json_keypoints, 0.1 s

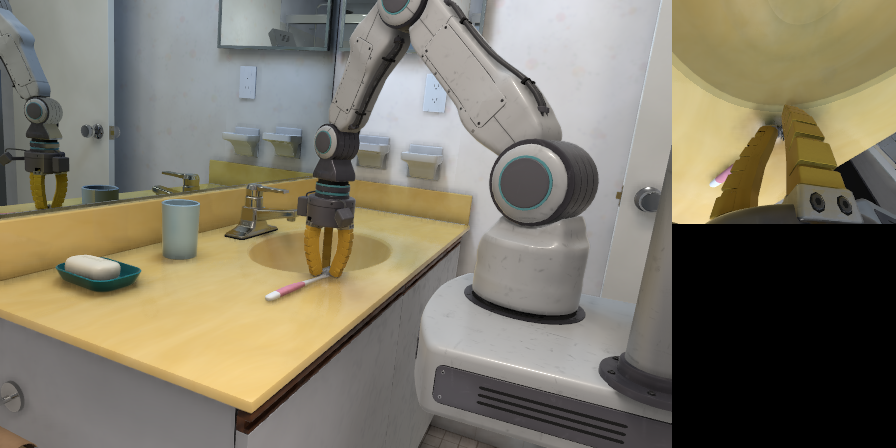R 409 -150 742, 0 0 -100, -59 -81 0, 17. Camera 71 683 1022, 36 -91 -20, -92 -38 9
{"arm": {"points": [408.8, -149.7, 862.1, 419.6, -135.0, 742.1, 398.0, -164.5, 742.1]}}

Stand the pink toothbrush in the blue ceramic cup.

{"arm": {"points": [408.7, -149.7, 865.4, 417.5, -137.9, 745.4, 400.2, -161.5, 745.4]}}
